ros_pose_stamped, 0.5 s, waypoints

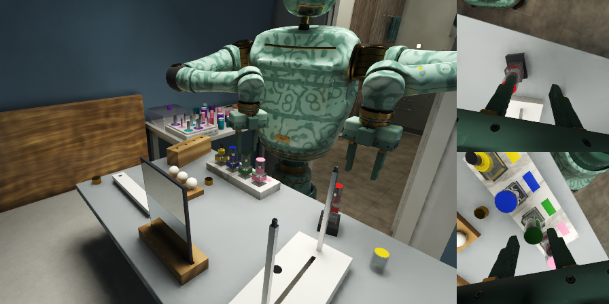R 368 -31 933, 0 0 -100, -81 58 0, 42. L 396 314 976, 0 0 -100, 18 98 0, 51. Base. Camera 1063 380 1275, -75 -52 -41, -58 82 2
right_pose: {position: {x: 0.3679, y: -0.0308, z: 0.9333}, orientation: {x: -0.456, y: 0.890, z: -0.001, w: 0.002}}
right_gripper: {position: 0.0421}
left_pose: {position: {x: 0.3964, y: 0.3143, z: 0.9759}, orientation: {x: 0.089, y: 0.996, z: -0.001, w: 0.002}}
left_gripper: {position: 0.0507}
base: {forward: 0.0000, left: 0.0000, turn_left: 0.000}

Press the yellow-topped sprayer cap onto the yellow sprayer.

right_pose: {position: {x: 0.3697, y: -0.1082, z: 0.9651}, orientation: {x: -0.324, y: 0.946, z: -0.001, w: -0.001}}
left_pose: {position: {x: 0.4762, y: 0.3858, z: 0.9401}, orientation: {x: 0.361, y: 0.933, z: 0.001, w: 0.002}}
base: {forward: 0.0000, left: -0.0001, turn_left: 0.000}
